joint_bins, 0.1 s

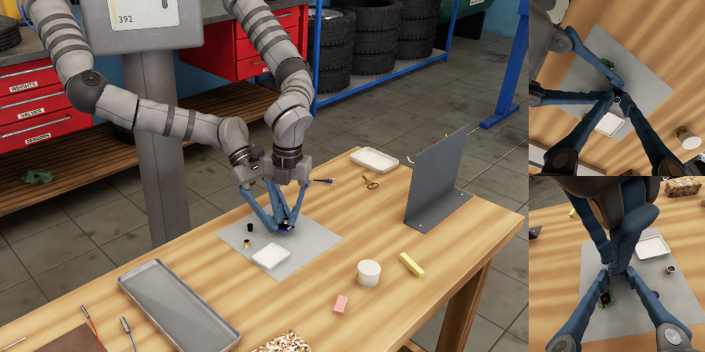R joints 59 -7 -103 67 27 -65 104, 592 209 742, 71 28 -64, 37 -93 0, 31. L joints 46 21 -40 71 83 -123 -148, 612 218 767, 0 0 -100, 61 79 0, 12. Camera 1438 -107 1414, -81 27 -52, 32 95 0

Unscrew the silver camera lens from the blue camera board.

128 128 128 128 128 128 128 0 127 127 130 128 127 127 169 0
